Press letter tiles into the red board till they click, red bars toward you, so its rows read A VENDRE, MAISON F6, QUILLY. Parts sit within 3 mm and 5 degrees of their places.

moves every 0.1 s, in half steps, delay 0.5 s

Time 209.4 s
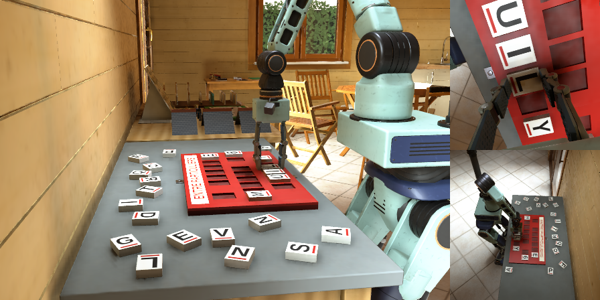C514 R532579556500600500401500488053e574432561

hold
hold
R500500500500500500513
hold
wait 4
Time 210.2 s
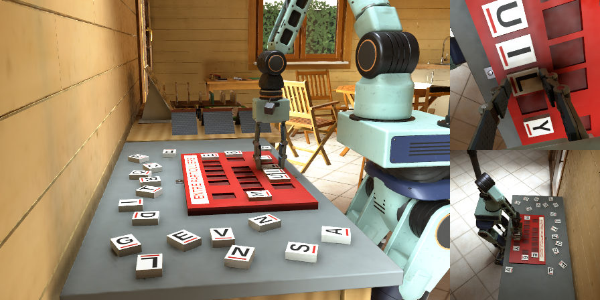C514 R532579556500600500401500488053e573432561

R500494500
R500482500
R499474496500502500500
R491476480500506500500
R480484456500514500500
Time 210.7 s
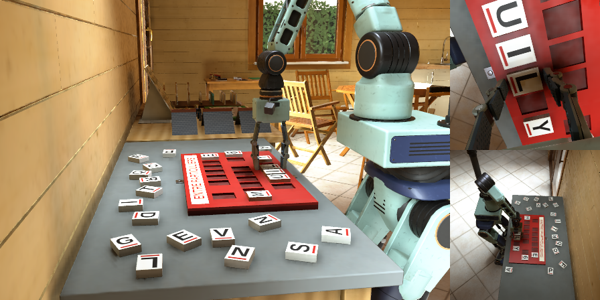C514 R532579556500600500401500488066e574432561

R464490427500524500500
R455496402500532498500
R447498389500536500500
R444498380500540500500
